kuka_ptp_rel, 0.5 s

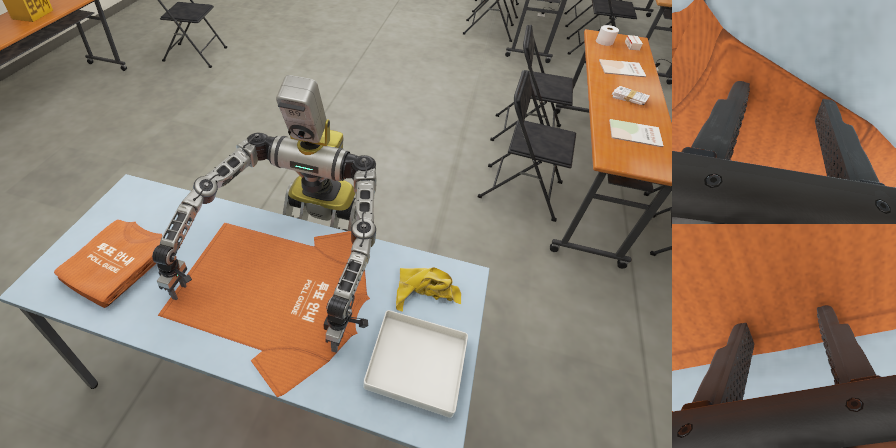R joints 88 20 -118 25 -64 76 -88, 617 -315 16, 0 0 -100, 100 0 0, 49. L joints 82 21 -89 23 88 -82 -87, 620 314 16, 0 0 -100, 100 0 0, 51. Torso joints 353. Base. Camera 1376 559 1430, -66 -22 -72, -33 94 1

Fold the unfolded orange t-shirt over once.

R: PTP_REL {A1 -0.76, A2 -0.65, A3 0.16, A4 -1.43, A5 0.12, A6 -0.03, A7 -0.64}
L: PTP_REL {A1 -0.38, A2 -0.89, A3 0.13, A4 -1.79, A5 -0.02, A6 0.33, A7 -0.90}
